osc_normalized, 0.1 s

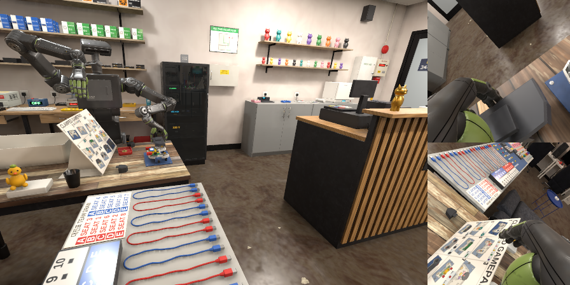R 424 -44 1107, 0 0 -100, 100 0 0, 96, tips 15 -12 123, 21 106 124, 4 106 125, -13 107 122, -28 104 102. L 387 350 792, 0 -2 -100, -5 -100 2, 65, tips 15 -6 125, 24 -85 125, 6 -86 126, -10 -42 57, -22 -41 51. Base. Camera 1747 137 1244, -86 40 -32, 41 91 4

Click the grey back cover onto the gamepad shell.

[0.000, 0.000, 0.000, 0.000, 0.000, 0.000, -1.00, 0.000, 0.000, 0.000, 0.000, 0.000, 0.000, 0.000, 0.000, 0.000, 0.000, 0.000, 0.000, 0.000, 0.000, 0.000, 0.058, -0.019, 0.055, 0.000, 0.000, 0.000, 0.03, 0.006, -0.030, -0.019, 0.000, 0.019, -0.003, 0.000, 0.016, -0.006, 0.000, 0.000, 0.000, 0.000, 0.000, 0.000, 0.000, 0.000, 0.000]
